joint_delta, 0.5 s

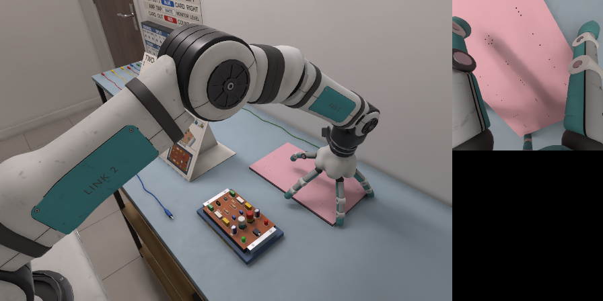R joints 5 60 65 12 56 79, 737 -19 812, 0 17 -99, -1 -98 -17, 158, tips 0 -117 127, 109 -35 133, 69 96 129, -69 96 128, -111 -36 130. Torso joints 653. Base. Camera 195 -317 1403, 47 64 -61, 77 -63 -7

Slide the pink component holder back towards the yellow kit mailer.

R464521460500513538500t500500499i504499495m500501500r500499501l498499499 B500500500
